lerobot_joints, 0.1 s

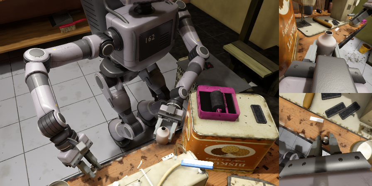R joints -3 103 -6 78 -54 59 -42, 452 -586 831, 50 20 -84, 37 -93 0, 24. L joints 65 -17 -83 57 -164 10 -133, 498 -307 802, 42 -89 -15, -90 -43 0, 47. Torso joints 184. Camera 816 -703 1530, -53 47 -71, 67 75 -1
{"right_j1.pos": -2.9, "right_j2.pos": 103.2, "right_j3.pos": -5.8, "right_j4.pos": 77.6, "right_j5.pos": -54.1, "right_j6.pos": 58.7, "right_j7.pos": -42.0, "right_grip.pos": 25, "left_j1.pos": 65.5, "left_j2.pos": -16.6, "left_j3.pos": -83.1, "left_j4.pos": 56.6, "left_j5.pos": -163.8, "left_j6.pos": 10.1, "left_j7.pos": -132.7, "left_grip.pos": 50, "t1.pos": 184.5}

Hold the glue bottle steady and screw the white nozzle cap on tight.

{"right_j1.pos": -11.0, "right_j2.pos": 106.3, "right_j3.pos": 5.2, "right_j4.pos": 78.0, "right_j5.pos": -49.7, "right_j6.pos": 64.2, "right_j7.pos": -48.3, "right_grip.pos": 18, "left_j1.pos": 65.6, "left_j2.pos": -16.6, "left_j3.pos": -83.4, "left_j4.pos": 56.5, "left_j5.pos": -163.5, "left_j6.pos": 10.2, "left_j7.pos": -132.6, "left_grip.pos": 41, "t1.pos": 184.3}
